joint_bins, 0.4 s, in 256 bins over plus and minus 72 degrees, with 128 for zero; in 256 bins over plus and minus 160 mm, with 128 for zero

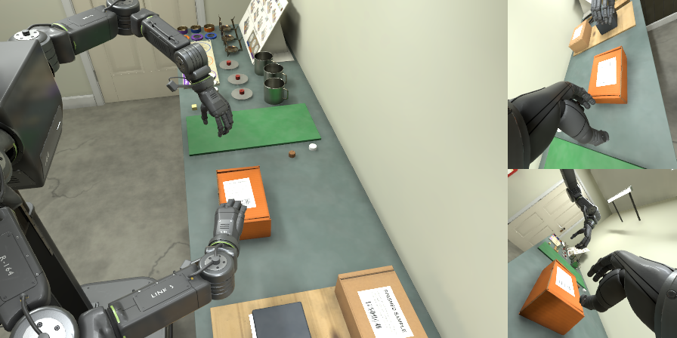R joints 33 55 -47 91 -38 48 83, 506 -160 158, 25 62 -74, 9 75 66, 33, tips 12 16 104, 19 63 106, 3 62 105, -10 62 102, -23 64 92. L joints 87 57 -96 112 80 -53 7, 490 168 186, -7 12 -99, -63 76 14, 52, tips 12 -7 105, 18 -72 106, 3 -72 106, -10 -72 102, -23 -73 92. Torso joints 830. Base. Camera 487 -756 889, 9 72 -69, 99 -14 -2

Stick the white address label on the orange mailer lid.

126 142 129 141 130 121 137 141 128 125 128 128 133 128 128 132 128 128 133 128 128 132 128 128 129 129 128 129 127 127 172 128 128 128 128 128 128 128 128 128 128 128 128 128 128 128 128 128 128 128
